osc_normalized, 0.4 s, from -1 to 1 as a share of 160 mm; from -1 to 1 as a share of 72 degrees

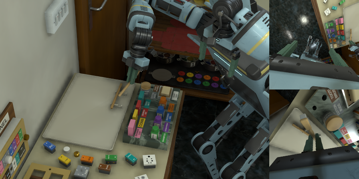R 470 -260 96, 29 11 -95, -29 96 2, 10. L 399 159 434, 0 0 -100, 22 -98 1, 110. Base. Camera 1214 968 1255, -40 -65 -64, -86 51 3

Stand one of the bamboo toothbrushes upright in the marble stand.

[-0.294, 0.039, 0.175, 0.006, 0.413, -0.424, 0.87, 0.000, 0.000, 0.000, 0.000, 0.000, 0.000, -1.00, 0.000, 0.000, 0.000]
